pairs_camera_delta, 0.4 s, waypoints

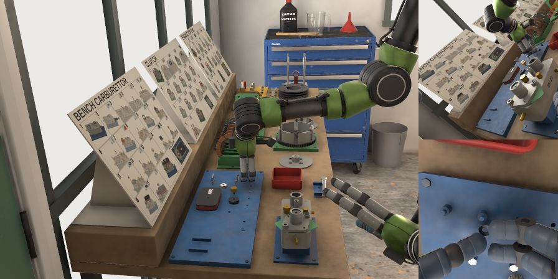R 107 112 1313, 5 91 42, 7 42 -91, 1, tips 0 -10 129, 12 9 131, -12 6 130. L 261 127 842, -57 -33 75, 55 53 64, 126, tips 0 75 145, 12 -74 147, -12 -74 147. Base. Camera 608, -6 -93 -37

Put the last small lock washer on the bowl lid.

R: position x=+17 y=+3 z=-155 rotation rx=-0.6 ry=-12.9 rz=-5.5 grip=-1 thumb thumb_x=+0 thumb_y=+1 thumb_z=+0 index index_x=+0 index_y=-1 index_z=+0 middle middle_x=+0 middle_y=+0 middle_z=+0 | L: position x=+0 y=+0 z=+0 | base forward=+0 left=+0 turn_left=+0.0
